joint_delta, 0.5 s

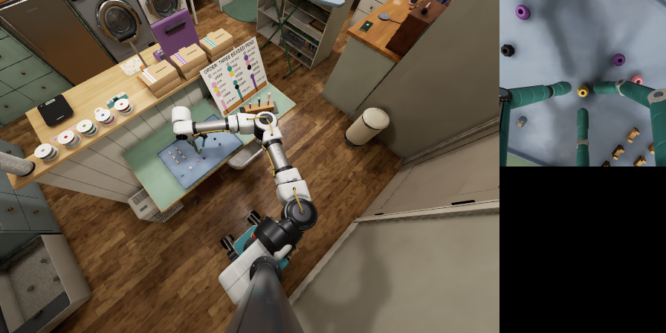R joints 94 31 -87 89 87 -91 -34, 681 -129 32, 0 0 -100, -2 100 0, 33, tips 0 -23 200, 19 11 200, -20 12 200. Torso joints 254. Base. Camera 130 -43 952, 27 -24 -93, -66 -75 0

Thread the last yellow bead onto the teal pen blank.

R485499495497488513498487t500506499i494496499m508495499
